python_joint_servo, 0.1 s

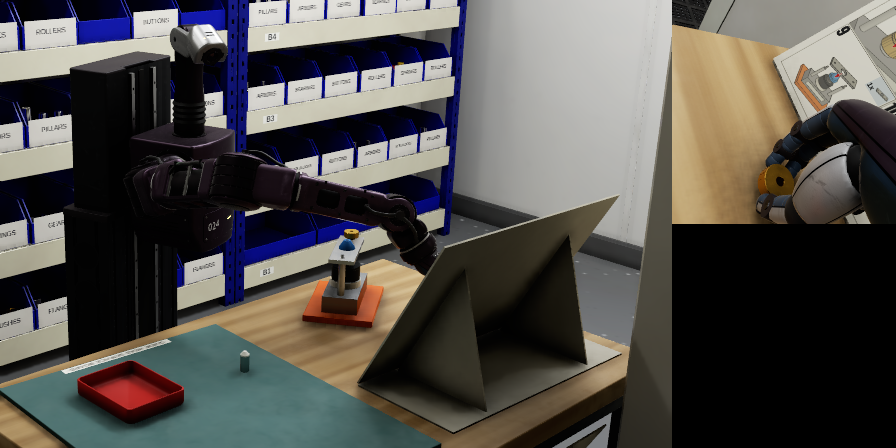R joints 113 32 -124 71 102 -42 23, 657 -163 19, 0 0 -100, 97 25 0, 18, tips 13 23 104, 21 54 105, 5 54 105, -8 35 48, -18 34 43. Torso joints 502. Base. Camera 1176 -1876 759, -37 87 -31, 91 40 4
arm.servo_j([1.967, 0.558, -2.164, 1.235, 1.778, -0.736, 0.396])
arm.gripper.move(0.018)
arm.move_thumb(0.013, 0.023, 0.104)
arm.move_index(0.021, 0.054, 0.105)
arm.move_middle(0.005, 0.054, 0.105)
arm.move_ring(-0.008, 0.035, 0.048)
arm.move_little(-0.018, 0.034, 0.043)
torso.move(0.502)
base.move(0.000, 0.000, 0.000)

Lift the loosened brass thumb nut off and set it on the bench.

arm.servo_j([1.952, 0.557, -2.170, 1.243, 1.756, -0.715, 0.416])
arm.gripper.move(0.003)
arm.move_thumb(0.014, 0.040, 0.099)
arm.move_index(0.019, 0.045, 0.103)
arm.move_middle(0.005, 0.048, 0.102)
arm.move_ring(-0.008, 0.034, 0.048)
